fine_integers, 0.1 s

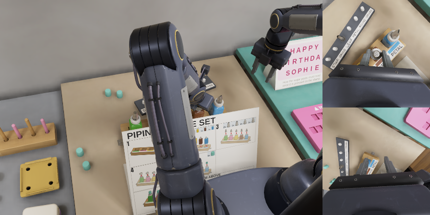R 467 -228 232, 0 0 -100, -86 -51 0, 47. L 475 -17 123, 33 -39 -86, -76 -65 0, 33. Base. Camera -137 352 951, 59 -21 -78, -28 -96 5
46693,-22804,23210,-27297,15493,33,4688,47472,-1665,12290,25733,-11890,7011,3339,0,0,0

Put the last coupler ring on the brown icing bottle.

46700,-22813,23209,-27297,15493,35,4688,47447,-1630,12256,25740,-11894,6999,5039,4,1,1
